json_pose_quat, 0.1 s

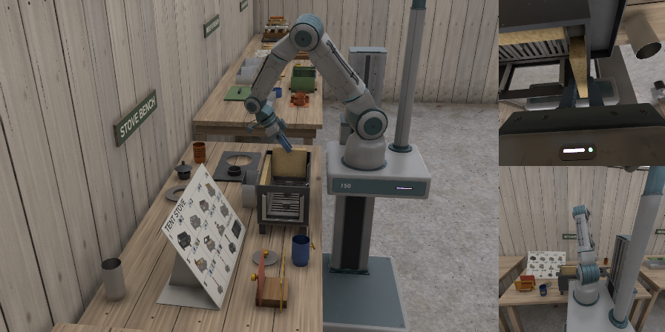R -23 -280 885, -1 57 -82, -100 0 1, 17. Base. Camera 1687 -197 1625, -89 -12 -43, -13 99 -2
{"arm": {"position": [-0.023, -0.280, 0.885], "rotation": [0.207, -0.673, 0.677, 0.214], "gripper": 0.017}, "base": [0.000, 0.000, 0.000]}

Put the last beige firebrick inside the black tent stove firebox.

{"arm": {"position": [-0.023, -0.280, 0.881], "rotation": [0.207, -0.672, 0.678, 0.215], "gripper": 0.000}}
